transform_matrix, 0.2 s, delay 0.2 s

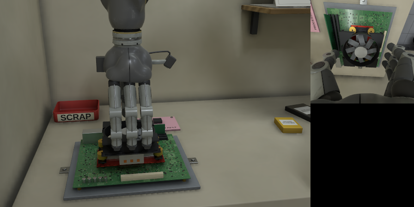R 605 176 113, 2 0 -100, -65 76 -1, 137, tips 0 -81 175, 30 79 178, 0 79 178, -30 78 178. Base. Camera 202 707 398, 50 -80 -34, -85 -53 0
matrix: -0.763 -0.646 0.016 0.605 -0.646 0.763 -0.003 0.176 -0.010 -0.013 -1.000 0.113; gripper: 0.137; thumb: 0.000 -0.081 0.175; index: 0.030 0.079 0.178; middle: 0.000 0.079 0.178; ring: -0.030 0.078 0.178
base: 0.000 0.000 0.000

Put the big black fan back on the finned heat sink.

matrix: -0.763 -0.646 0.015 0.579 -0.646 0.763 -0.004 0.169 -0.009 -0.013 -1.000 0.182; thumb: 0.000 -0.081 0.176; ring: -0.030 0.079 0.178
